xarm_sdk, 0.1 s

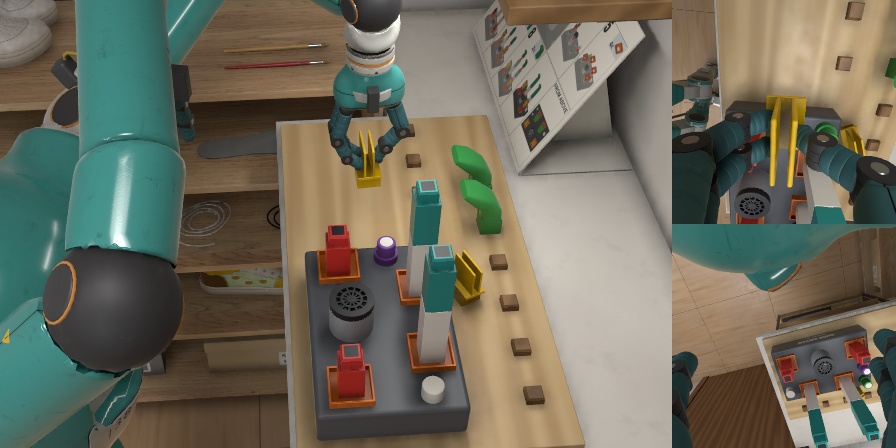R 216 44 401, 0 0 -100, 0 100 0, 126, tips 0 -75 146, 12 74 147, -12 74 147. L 399 325 210, 0 0 -100, 97 25 0, 9, tips 0 13 145, 12 -13 146, -12 -13 146. Base. Camera 495 -622 1030, -10 70 -71, 99 14 0
right.set_servo_cartesian([216.2, 44.0, 400.5, 179.9, 0.1, -179.9])
right.set_gripper_position(850)
right.move_thumb(0.0, -74.9, 145.6)
right.move_index(11.5, 73.6, 146.7)
right.move_middle(-11.5, 73.6, 146.7)
left.set_servo_cartesian([398.9, 325.5, 210.4, 180.0, -0.2, 104.4])
left.set_gripper_position(62)
left.move_thumb(0.0, 13.4, 144.7)
left.move_index(11.5, -12.9, 146.1)
left.move_middle(-11.5, -12.8, 146.3)
base.move(0.0, 0.0, 0.0)

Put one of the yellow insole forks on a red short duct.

right.set_servo_cartesian([216.4, 43.7, 400.6, 179.9, 0.1, -179.9])
left.set_servo_cartesian([384.4, 278.9, 222.4, 180.4, -0.2, 102.9])
left.set_gripper_position(0)
left.move_thumb(0.0, -6.7, 134.9)
left.move_index(11.5, 2.5, 139.9)
left.move_middle(-11.5, 3.5, 140.0)
